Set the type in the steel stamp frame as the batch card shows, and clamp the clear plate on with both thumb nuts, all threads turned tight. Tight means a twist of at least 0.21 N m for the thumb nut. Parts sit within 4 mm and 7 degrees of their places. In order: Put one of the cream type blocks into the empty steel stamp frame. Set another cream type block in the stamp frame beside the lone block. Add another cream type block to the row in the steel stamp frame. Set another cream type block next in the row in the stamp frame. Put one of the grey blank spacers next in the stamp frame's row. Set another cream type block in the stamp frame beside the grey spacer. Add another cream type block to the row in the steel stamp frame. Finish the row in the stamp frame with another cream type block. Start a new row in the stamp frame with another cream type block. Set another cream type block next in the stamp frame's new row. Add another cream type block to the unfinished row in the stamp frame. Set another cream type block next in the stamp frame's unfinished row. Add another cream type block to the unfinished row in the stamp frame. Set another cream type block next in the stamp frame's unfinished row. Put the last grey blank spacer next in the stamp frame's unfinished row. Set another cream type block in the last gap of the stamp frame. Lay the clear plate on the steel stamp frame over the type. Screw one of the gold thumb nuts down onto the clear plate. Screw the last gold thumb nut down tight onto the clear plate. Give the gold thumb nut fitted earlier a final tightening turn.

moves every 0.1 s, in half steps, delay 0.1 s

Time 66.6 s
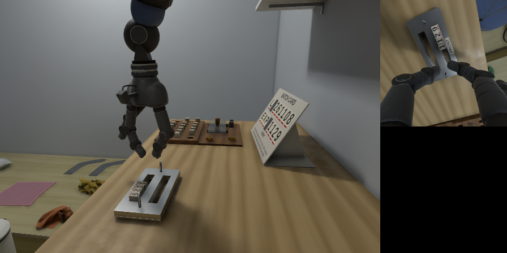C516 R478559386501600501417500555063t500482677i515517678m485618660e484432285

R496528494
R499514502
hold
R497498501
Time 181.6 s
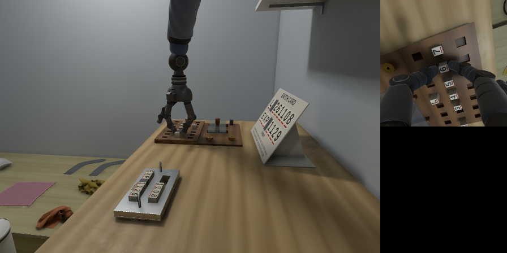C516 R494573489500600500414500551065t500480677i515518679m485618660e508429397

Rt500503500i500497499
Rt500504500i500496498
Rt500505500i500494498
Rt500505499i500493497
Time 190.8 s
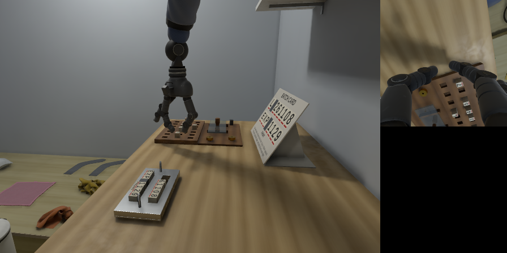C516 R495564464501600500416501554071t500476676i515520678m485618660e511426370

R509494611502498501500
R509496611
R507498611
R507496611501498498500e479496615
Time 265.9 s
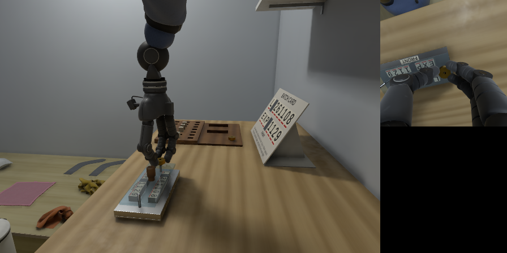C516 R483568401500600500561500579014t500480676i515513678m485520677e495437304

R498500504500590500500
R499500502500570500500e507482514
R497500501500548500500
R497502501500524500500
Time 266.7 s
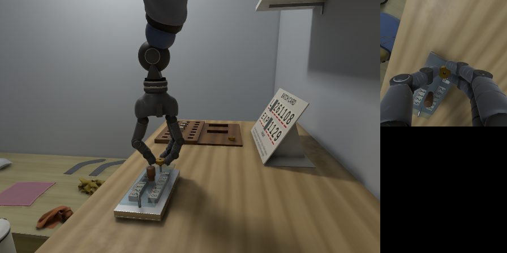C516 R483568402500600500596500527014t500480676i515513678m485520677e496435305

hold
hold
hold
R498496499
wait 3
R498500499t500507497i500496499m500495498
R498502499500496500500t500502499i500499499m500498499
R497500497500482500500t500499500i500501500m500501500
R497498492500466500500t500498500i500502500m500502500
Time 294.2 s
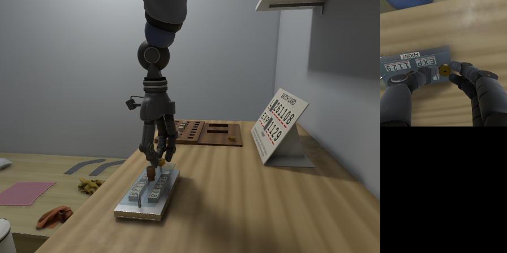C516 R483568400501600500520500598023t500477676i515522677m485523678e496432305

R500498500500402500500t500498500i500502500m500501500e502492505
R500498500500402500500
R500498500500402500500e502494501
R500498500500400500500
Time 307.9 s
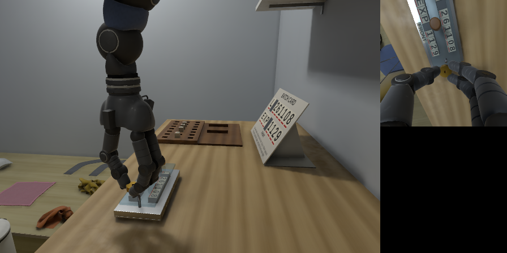C516 R475563358500600500589500454015t500482676i515519678m485519678e468418267

hold
R498498504
Rt500509497i500492497
R497496501501500498500
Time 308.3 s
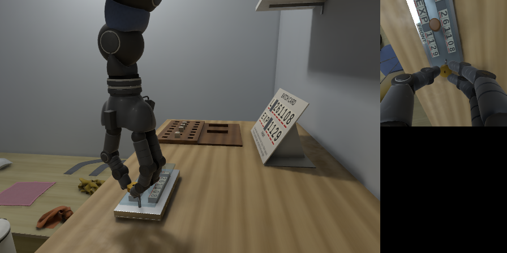C516 R475563358499600500589500454015t500482676i515519678m485519678e469419267

R500498504
R504500510
R507504516
R506508513
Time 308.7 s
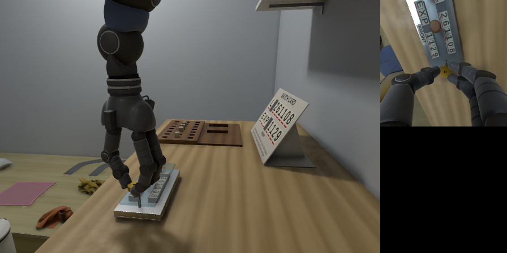C516 R476564359500600500589500454015t500481677i515519678m485519678e470419268

R503508508
hold
hold
hold
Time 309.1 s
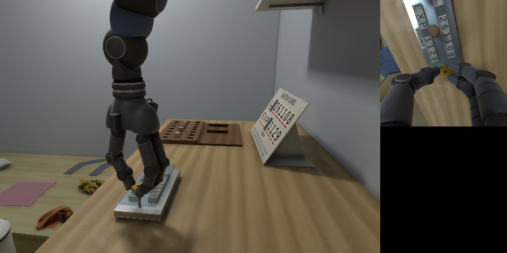C516 R476565361500600500589500454015t500481677i515519678m485519678e471420269

hold
hold
R498502504
R498506504
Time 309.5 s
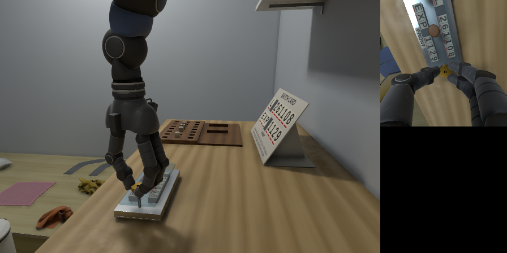C516 R476566361500600500589500454015t500481677i515519678m485519678e471420270

R497508501499498497500e504514502
R497506501e500514500
R497506501500500500500e502510501
R499504502e505504504
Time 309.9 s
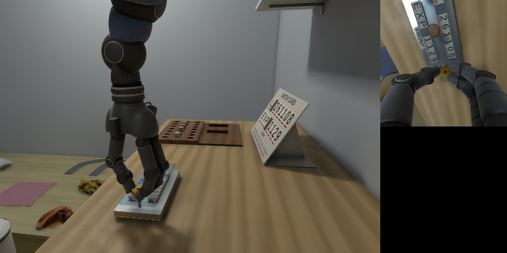C516 R476568361501600500589499454015t500481677i515519677m485519678e472421270

R497504501
R497502501
R499496502
hold
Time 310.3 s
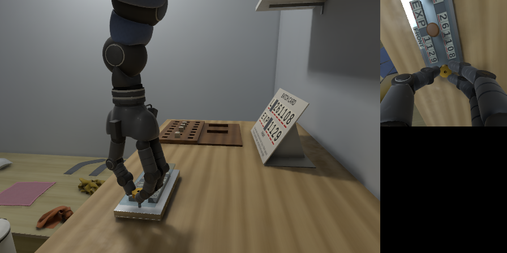C516 R476568361501600500589499454015t500481677i515518677m485519678e472421270

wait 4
R497498503500514500500
R498498504502534501500
R498496504502560501500e495512491
R498496504500582500500e492520493
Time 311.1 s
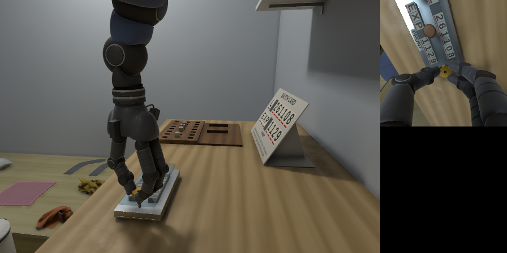C516 R476568361500600500580500440015t500482677i515518677m485519678e471422269

R500498504500594500500e492524493
R500498504500600500500e491524494
R500496504500600500500e492522493
R500498504500600500500e494520498
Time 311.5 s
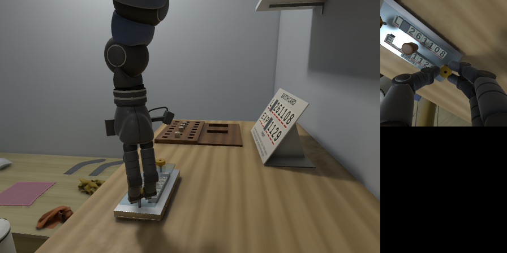C516 R477568361500600500524500403015t500482677i515519678m485519678e469426268

R501498503500600500500e493522497
R499498502500598500500e493520497
R499496502499598502500e490524492
R499498502499598502500e491524494
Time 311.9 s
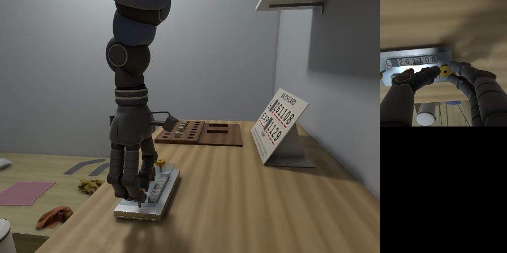C516 R478568361500600500454500411015t500482677i515519677m485519678e467430266

R499498502500600500500e490524494
R499496502498600499500e492522493
R497496501498600499500e491524494
R497498501500598500500e490520494
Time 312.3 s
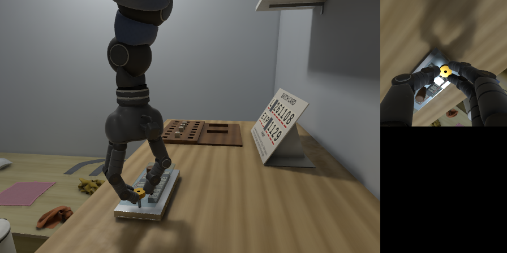C516 R478568360500600500407500464015t500482677i515519677m485519678e465435264

R497498501500598500500e488524493
R497498501500600500500
R497498501500600500500e489524495
R497498501500600500500e489524495
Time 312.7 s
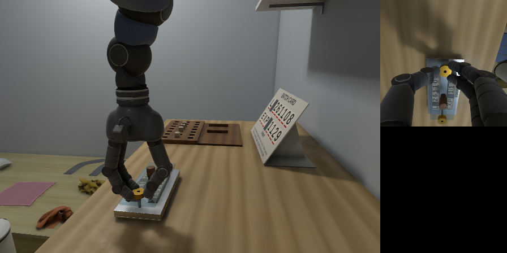C516 R478568360500600500406500534015t500481677i515518677m485518678e462438262

R497498503500600500500e488526493
R497498503500600500500e489524495
R497498503500598500500e489524495
R497498503500598500500e491520496
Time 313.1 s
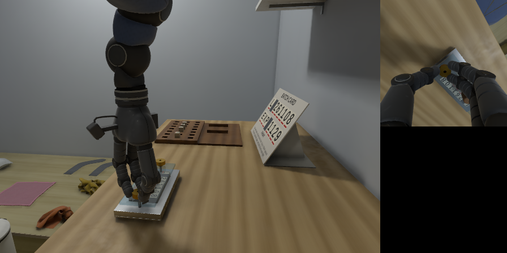C516 R478568359500600500453500588015t500481677i515518677m485518678e459443260

R497498503500600500500e488522493
R497498503500600500500e487526495
R497498503500600500500e490524498
R496498505500600500500e492522499
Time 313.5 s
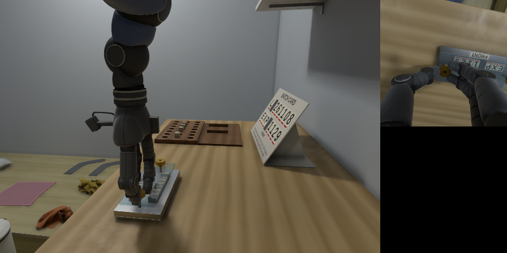C516 R477568359500600500522500597014t500481677i515518677m485518678e457447259

R496498505500600500500e492522499
R496498505500598500500e492522499
R496498505500598500500e492522499
R496498505500600500500e492522499
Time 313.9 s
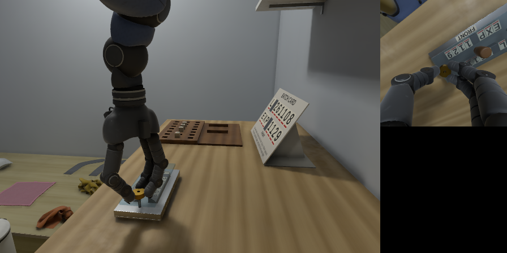C516 R477568360500600500581500558014t500481677i515518677m485518678e455451259

R496498505500592500500
R498498506500572500500e520468508
R498498506500548500500e532446513
R498498504500524500500
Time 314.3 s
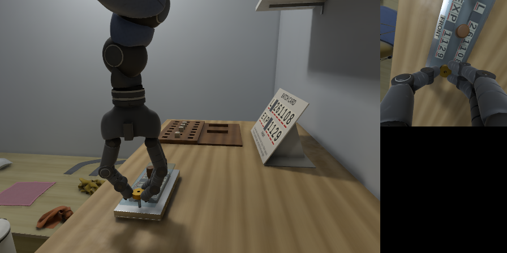C516 R476568360500600500600500502014t500481677i515518677m485519678e458446260

hold
hold
Rt500509497i500495498m500494498e510484506
R497498503500494500500t500504499i500498499m500498499e518470509
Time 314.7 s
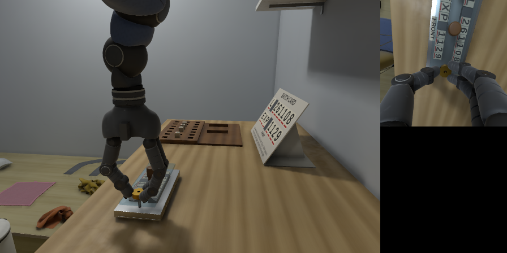C516 R476569360500600500600500496014t500481677i515518677m485519678e459444260

R497496503500482500500t500499500i500501500m500501500e523458513
R499496502500466500500t500498500i500501500m500502500
R499494502500438500500t500496500i500502500m500503500e510480506
R498494499500414500500t500496500i500503500m500504500
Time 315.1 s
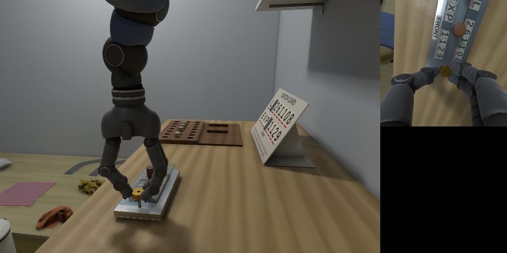C516 R476568360500600500599500514019t500479677i515520678m485521678e463436262

R498494499500404500500i500503500e509482506
R500494500500404500500
R502496501502404501500t500498500m500499500e505486504
R501498498500404500500m500499500e506486502
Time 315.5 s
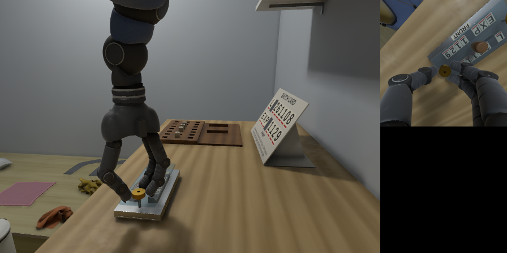C516 R477568360500600500568500574025t500476677i515523678m485524678e465432264

R501498498500404500500e508488507
R500498500500400500500
R501498503500400500500m500501500e513482510
R501496503500400500500e511486509
